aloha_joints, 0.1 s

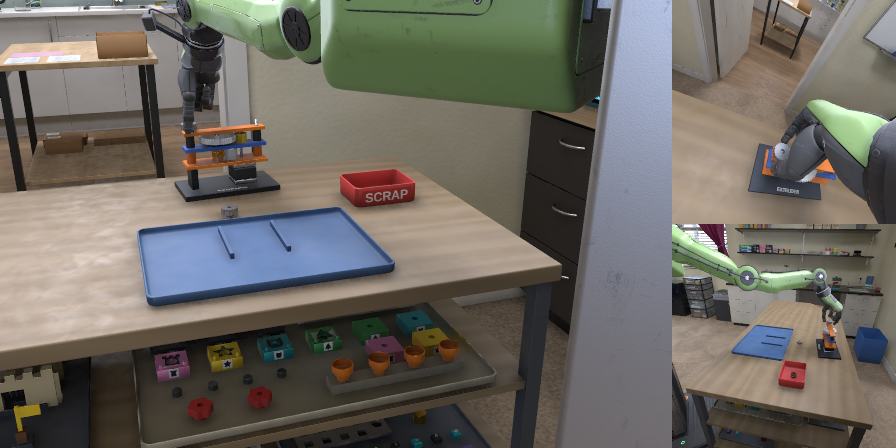R joints 57 20 39 -68 37, 714 -400 985, 3 18 -98, 66 -74 -11, 20, tips 16 22 124, 15 72 126, 6 44 65, -10 41 58. Torso joints 785. Base. Camera -135 445 1245, 51 -78 -36, -84 -54 -1
[0.994, 0.350, 0.682, -1.187, 0.653, 0.21, 0.016, 0.022, 0.124, 0.015, 0.072, 0.126, 0.006, 0.044, 0.065, -0.010, 0.041, 0.058, 0.785, 0.000, 0.000, 0.000]

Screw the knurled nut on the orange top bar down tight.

[1.083, 0.331, 0.530, -1.121, 0.146, 0.22, 0.016, 0.022, 0.124, 0.015, 0.072, 0.126, 0.006, 0.044, 0.071, -0.010, 0.040, 0.064, 0.785, 0.000, 0.000, 0.000]
